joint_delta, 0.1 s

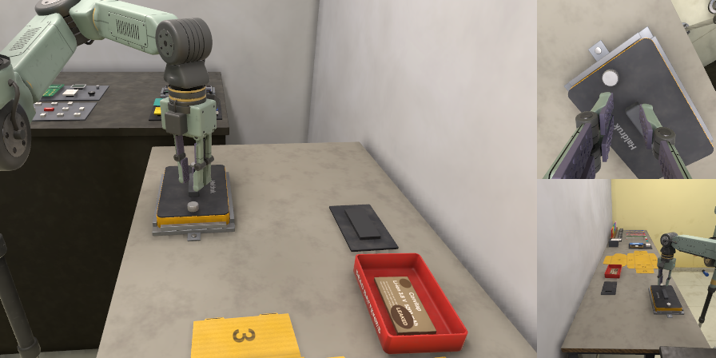R joints -85 108 74 135 66 88 -107, 536 72 92, 0 0 -100, -82 57 0, 28. Torso joints 614. Base. Camera 566 -630 459, 14 87 -47, 99 -14 3

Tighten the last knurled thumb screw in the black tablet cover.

R527509508508496483209500 T502
